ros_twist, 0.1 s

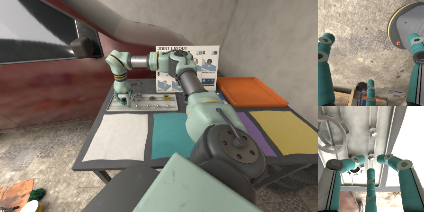R 546 -362 46, 0 0 -100, -21 98 0, 27, tips 0 -22 146, 19 11 147, -18 11 147. L 336 392 170, 0 0 -100, 0 -100 0, 142, tips 0 82 147, 71 -41 147, -71 -41 147. Base. Head -52 42. Camera 76 -65 487, 46 -59 -67, -79 -62 0

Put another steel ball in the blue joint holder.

right_twist: {linear: {x: 0.000, y: -0.001, z: -0.043}, angular: {x: 0.00, y: 0.00, z: 0.00}}
right_gripper: {position: 0.028}
right_thumb: {thumb_x: 0.000, thumb_y: 0.000, thumb_z: 0.000}
right_index: {index_x: 0.000, index_y: 0.000, index_z: 0.000}
right_middle: {middle_x: 0.000, middle_y: 0.000, middle_z: 0.000}
left_twist: {linear: {x: 0.000, y: 0.000, z: 0.000}, angular: {x: 0.00, y: 0.00, z: 0.00}}
left_gripper: {position: 0.142}
left_thumb: {thumb_x: 0.000, thumb_y: 0.000, thumb_z: 0.000}
left_index: {index_x: 0.000, index_y: 0.000, index_z: 0.000}
left_middle: {middle_x: 0.000, middle_y: 0.000, middle_z: 0.000}
cmd_vel: {linear: {x: 0.000, y: 0.000}, angular: {z: 0.00}}
head: {pan: 0.00, tilt: 0.00}
